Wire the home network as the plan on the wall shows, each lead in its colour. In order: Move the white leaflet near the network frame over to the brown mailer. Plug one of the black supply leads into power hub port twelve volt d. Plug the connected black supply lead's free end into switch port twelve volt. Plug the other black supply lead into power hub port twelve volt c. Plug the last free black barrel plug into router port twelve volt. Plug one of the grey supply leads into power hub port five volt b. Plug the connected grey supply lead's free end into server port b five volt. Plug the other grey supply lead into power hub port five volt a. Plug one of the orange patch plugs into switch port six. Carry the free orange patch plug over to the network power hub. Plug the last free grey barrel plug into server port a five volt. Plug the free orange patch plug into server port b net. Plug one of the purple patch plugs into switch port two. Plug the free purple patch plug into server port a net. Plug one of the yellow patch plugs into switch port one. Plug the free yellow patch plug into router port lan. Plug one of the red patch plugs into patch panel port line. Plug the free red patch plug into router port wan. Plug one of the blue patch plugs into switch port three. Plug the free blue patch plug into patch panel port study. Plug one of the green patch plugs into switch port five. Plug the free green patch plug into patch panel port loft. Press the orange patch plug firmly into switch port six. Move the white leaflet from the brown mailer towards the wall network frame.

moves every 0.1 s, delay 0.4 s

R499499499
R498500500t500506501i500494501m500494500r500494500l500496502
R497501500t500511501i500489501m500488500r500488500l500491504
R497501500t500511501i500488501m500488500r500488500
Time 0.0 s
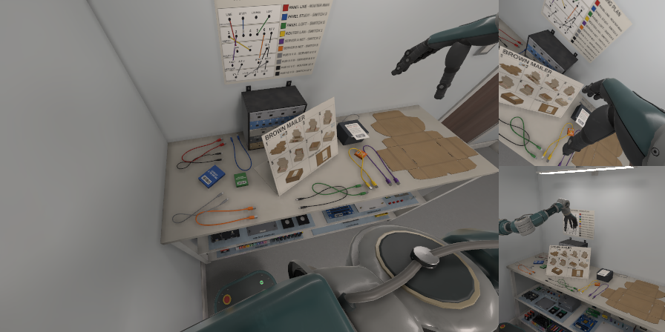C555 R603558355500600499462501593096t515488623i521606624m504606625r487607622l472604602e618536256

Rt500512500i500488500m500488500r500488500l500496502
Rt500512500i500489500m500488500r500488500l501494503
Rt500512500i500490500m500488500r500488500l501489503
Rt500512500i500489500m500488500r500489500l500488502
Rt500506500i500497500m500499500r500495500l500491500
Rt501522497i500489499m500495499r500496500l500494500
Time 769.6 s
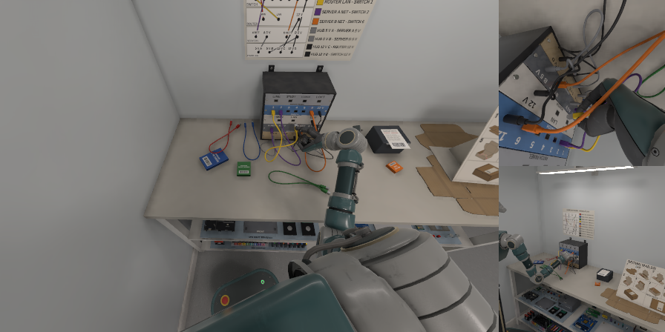C555 R548626385437496577490599496000t509537623i516554625m506545562r490543556l478541551e558630273

hold
R499499501496500505500
R499498503491500509500
R499497504489500511500
R499497504488500511500
R499498503488500511500
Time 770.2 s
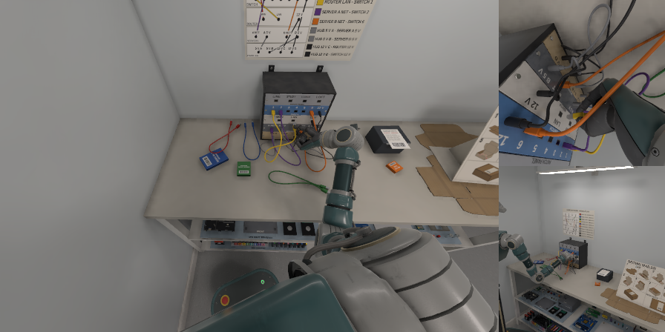C555 R548626387437497578490599496000t509537623i516554625m506545562r490543556l478541551e557629275

R498498503489500510500
R499498502493500506500
R499498500
hold
hold
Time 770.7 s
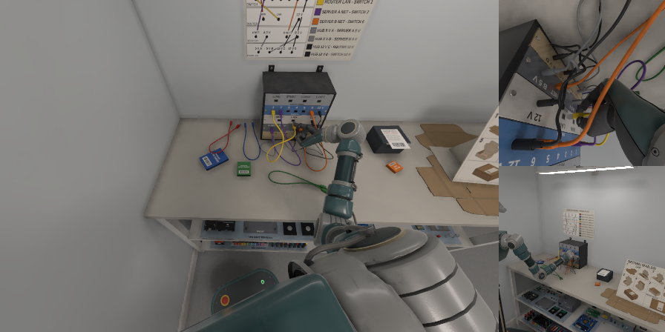C555 R547626389438500578472594478000t509537623i516554625m506545562r490543556l478541551e558626282

hold
R500499501499498498500
R501499502498496497500
R501499503498497497500
R500499503
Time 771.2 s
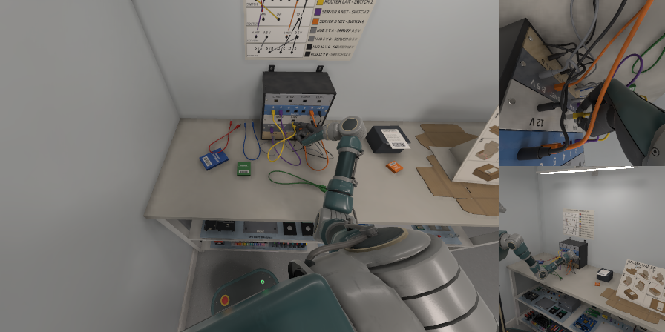C555 R547625389438501578467590472000t509537623i516554625m506545562r490543556l478541551e558625285

R499498504499499500500
R499498504498499500500
R500499502
hold
hold
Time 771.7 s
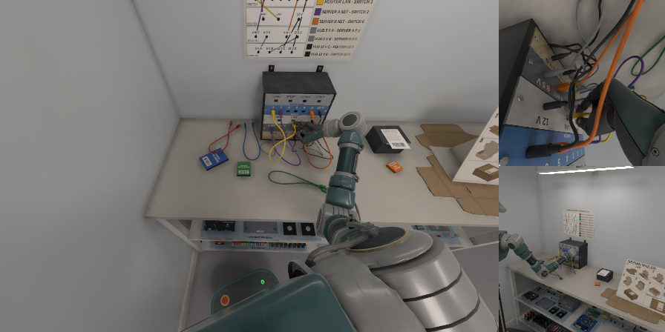C555 R547625391435505576471591469000t509537623i516554625m506545562r490543556l478541551e560623287

R500498502498500500500
R500498503497499500500
R500498504
R499499504
R499499504
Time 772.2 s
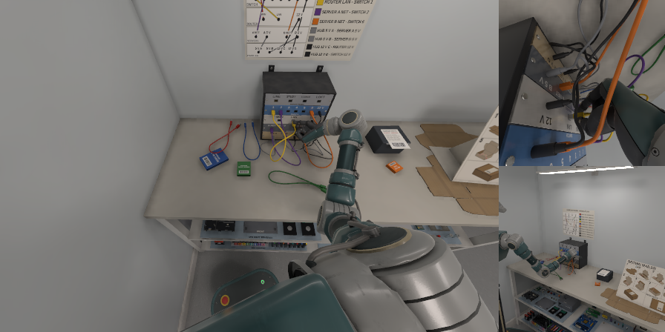C555 R547626392434507575472590467000t508537623i516554625m506545562r490543556l478541551e560622289

R499498504499500500500
hold
hold
hold
Rr500500499
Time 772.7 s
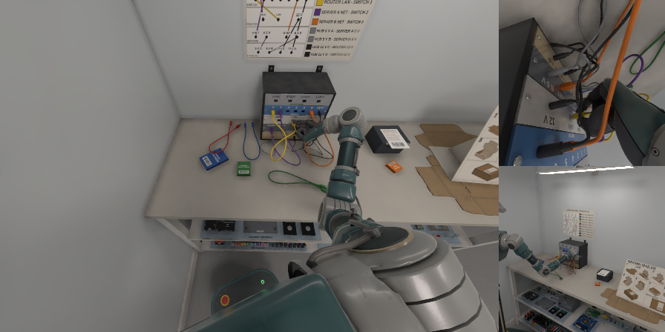C555 R548626393434509574472589464000t508538623i516554625m506545562r490543556l478541551e561621292

R499498500t511528488i506471485m500500501r500499500l500500501
R498499499501501499500t509515495i503485493m500498504r500500503l501499503
R497499498504505495500t507502500i500500499m500498507r500497506l501498507
R497499498507509492500t507498501i499504500m500499506r500498505l500499504
R497500499508511490500t507498501i498503500m500500506r500499504e495512480
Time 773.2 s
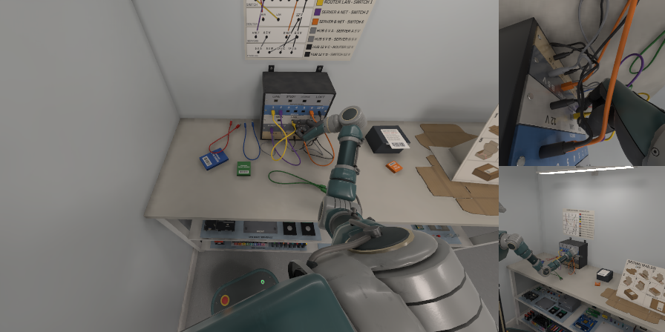C555 R548625393434510574472589463000t508538623i516554625m506545563r490543556l478541551e561620292

R497500499509512489500t507499501i499502500m500501505r500500504l500500502
R498500498509512489500r500500505
R498501497509512490500t504501500r500500505
R498501498509511490500t502501500i500499500r500500504l501500501
R497501498509511489500t501502500
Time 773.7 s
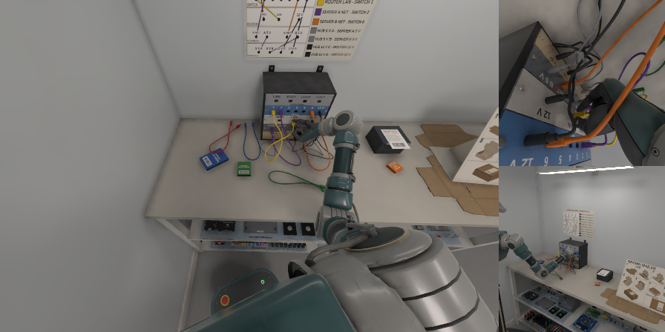C555 R547625393444509582478594475002t514534624i516559626m507543572r490541563l478540556e559624286

R496500498509512489500t500502500e478510486
R497501498508511490500e476509487
R497500498505507494500t499502499
Rt498502499r499500500
Rt498502499r500500499
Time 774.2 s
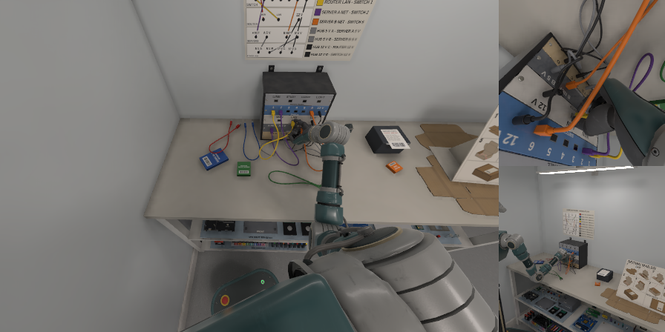C555 R547626393463504593493600493002t518534625i516559626m507544574r490540568l479540559e553630277

Rt499508497i501492497r500500498
Rt502525490i505475489m500500498r500500497l500500499
Rt504539479i508463478m500500497r500500497l500500497
Rt505543474i509460473m500500497r500500497
Rm500500497r500500497l501500498
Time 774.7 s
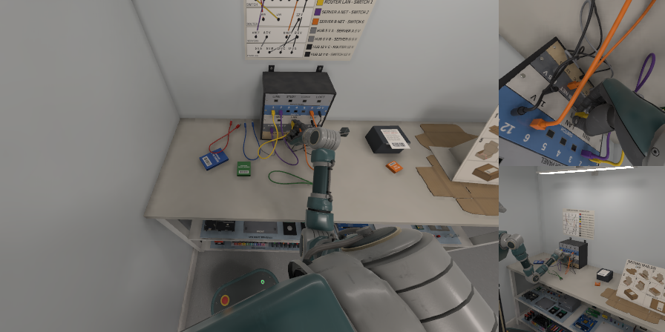C555 R547625393471501596500600499001t516535624i516558626m507544574r490540567l479540559e547632273

R500500500m500500497r500500497l501501498
R500500501i509460473m500500497r500500497l500501498
R500500502m500500497r500500497l500500498
R500500504m500500497r500501497l500500498
hold
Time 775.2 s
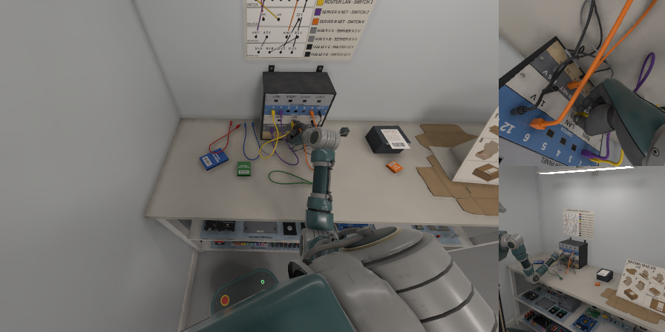C555 R547625393471500596500600500000t516538624i516556625m507544570r490540562l479540556e547632273

R499500505m500500497r500501498l500501498
R498500506
R498501506
R499501506m500501499r500501499l500501499
R500500507
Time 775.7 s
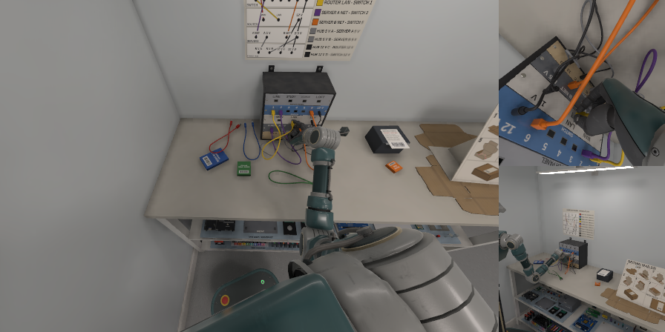C555 R547625394471500596500600500000t516538623i516556625m507544566r490540558l479540553e547632274

hold
Rr499501499
hold
hold
R499499505
R499498504
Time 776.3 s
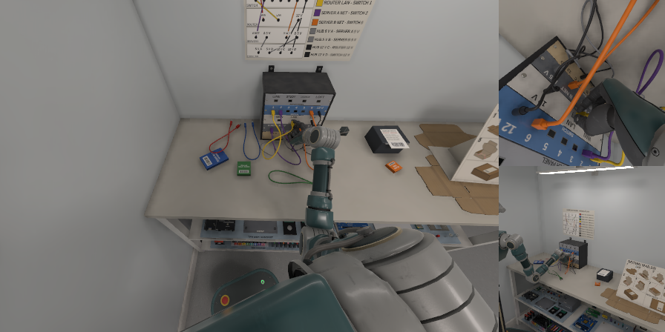C555 R547625395471500596500600499000t515539623i516556625m507545563r490542557l478542551e547632275

R500498505
R500497506
R501498506
R501498507
R500498507
R499497507
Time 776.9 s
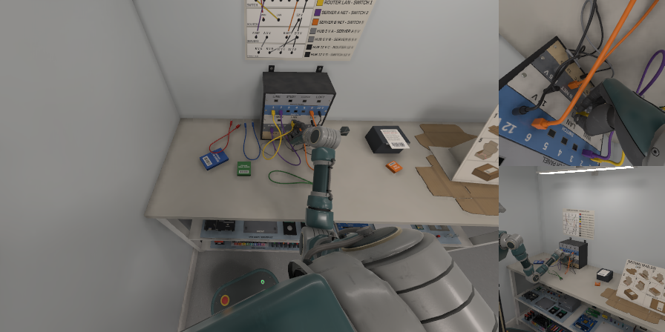C555 R547625394471501596500600499000t515539623i516557625m507545563r489542556l478542551e547632275

hold
R499498507
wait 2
R500499503
R500499499t506540477r500501500
Rt504530485i507467482m500500502r500500502l500499501
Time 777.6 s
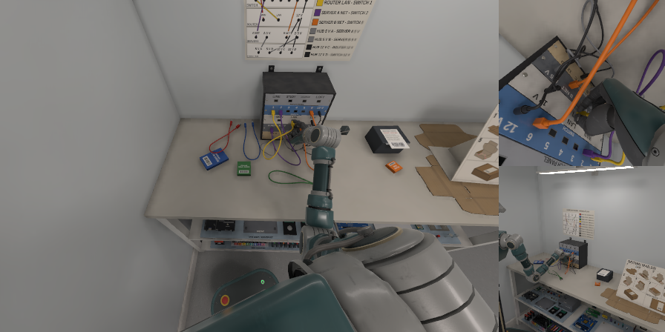C555 R547625395471501596500600499000t515540623i516557625m507545563r489543556l478542551e547632276

Rt501510496i502488495m500499503r500499504l501498505
R499498500501501500500t500495500i500504500m499499509r500498508l500499505
Rt499493501i499506501m499499505l501498507
Rt499493501i499506501r500499506l501499506
R500498498m500500502r500499505l501499503
R498500489t500499500i500501500r500500504l500500501
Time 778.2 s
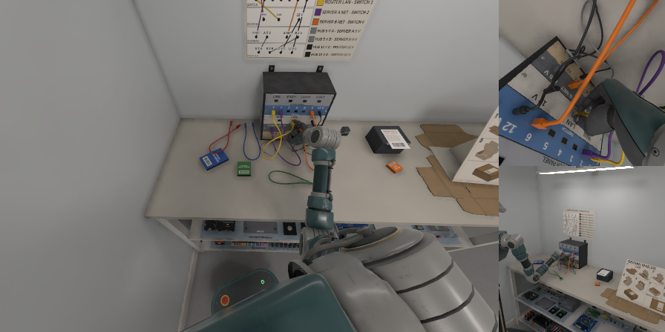C555 R547625393471501596500600499000t516538624i516557625m507544566r490542559l478540554e547632274

R495502481i500499500m500500502r500500503
R495502484m500500502
Rm500500502
R500499498r500500499
Rt500502500i500496500r500500498
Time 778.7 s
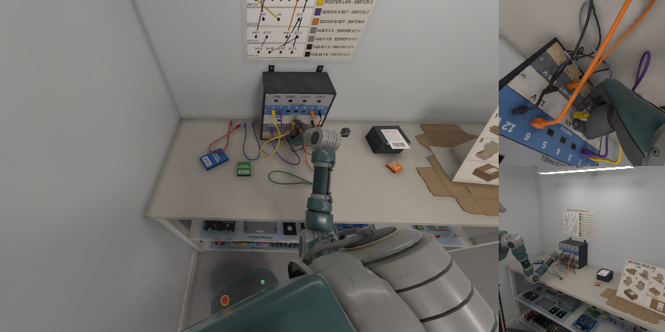C555 R547625391471500596500600500008t515531624i515563626m506544572r490540567l479539560e546632272

Rt500504500i501494500
Rt500504500i501494500
Rt500504500i501493500
Rt500504500i501494499
Rt500504500i501493498
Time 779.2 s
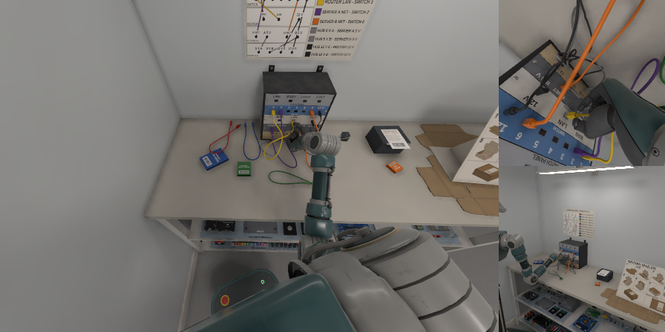C555 R546626388472500596500600500005t515532624i515560626m506544574r490540567l479539560e545633268

Rt500504500i501494498
R500499500t500505500i500496499
R501498501t500505500
R501498503t501507500
R501498505t501507500i501495499
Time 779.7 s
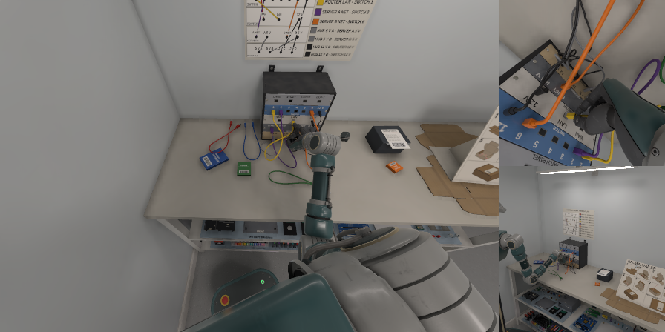C555 R546626388472500596500600500000t515537624i517552625m506544574r490540567l479539560e545633268

R501499506t501507499i500497499
R501499507499500500500t504520492i504480492m500500499r500501498l500500499
R500499508t506538481i507465480m500500497r500500497l501500497
R500498509499500500500t510551469i511456466r500500497
R498497509499500500500m500500497r500500497l501501497
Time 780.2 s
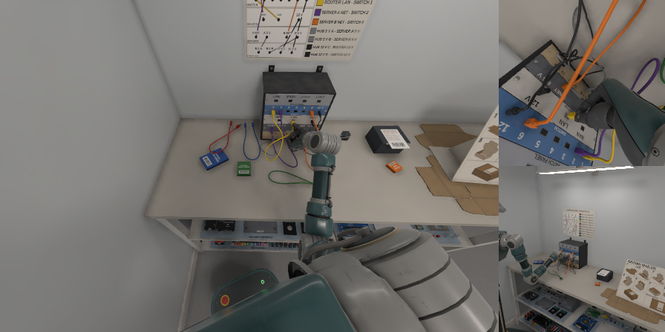C555 R547625389471500596500600500000t513542626i517552626m506544574r490540567l479539560e545633270

R497496510m500500497r500500497e503497510
R495497510500500499500m500500497r500500497l500500498e502497509
R496498511500500499500m500500497r500500497l500500498e501497509
R497498512m500500497l500500498e500497510
R498498513500501500500m500500497r500501497l500501498e501497510
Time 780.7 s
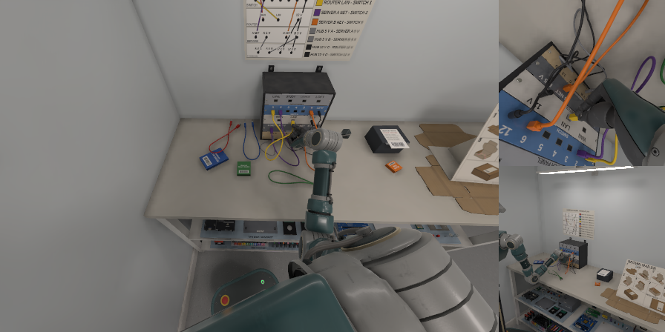C555 R547626391471503596500600496000t508546624i517549625m506544571r490540562l479540556e546633273

R498498512m500500497l500501498e501497510
R497498513500500500500m500500497r500501498l500501498e500497510
R495498513m500500497r500501498
R494499513l500501499
hold
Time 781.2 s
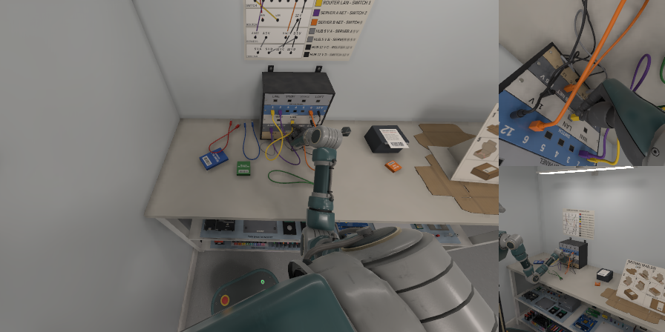C555 R547625392472505596500600494000t506547623i517550625m506546568r490541558l478541553e547632275

Ri511454465r500502499
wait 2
R494500510503501499500
R494501507505501499500
R494501505505500499500
R494500503504500499500t516543473i510456467m500499499
R494500503503500499500t513531483i507466478m500498500r499499502l501499501
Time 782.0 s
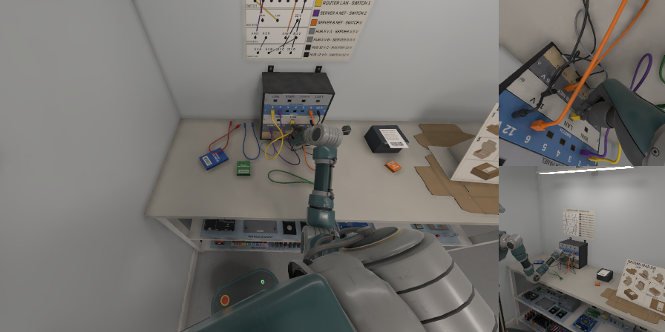C555 R547625393471506595499600493000t505549622i517551626m506548567r490543555l478542551e547632277

Rt510505497i501491495m500497504r500498506l501497503
Rt508485501i498511500m500498504r500499506l500499505
Rt509482502i498513500m500497506r500498507l500499504
Rt509481501i497515500r500499505
Rt511481503i496516502m500500501r500499503l500500502
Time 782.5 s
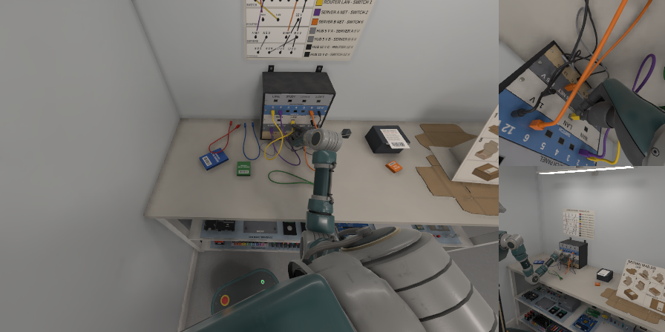C555 R547625391472501596500600499000t506548623i518551625m506547568r490543556l478542551e546633272

Rt505492501i498507501m501500500r500500502
Rt500501501i500499501l500500502
Rt498505500i500497500m500500501
Ri500496500r500500501l501500501
Ri500498500r500500501l501500501
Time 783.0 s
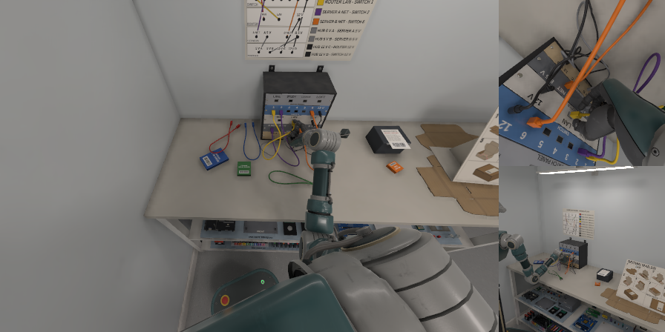C555 R546625391471500596500600500012t516528624i515565625m506544574r490540565l478540557e546633272

R500499498
R502499491l500499501
R503499483
R504499477
R503499477
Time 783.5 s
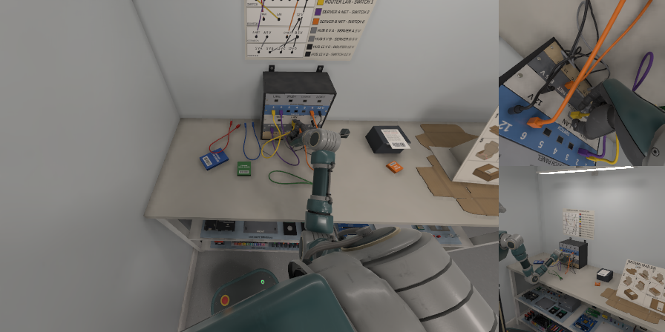C555 R546625391471500596500600500009t515530624i515564626m506544574r490540566l479540559e546633271

R502499484r500500499
hold
hold
hold
hold
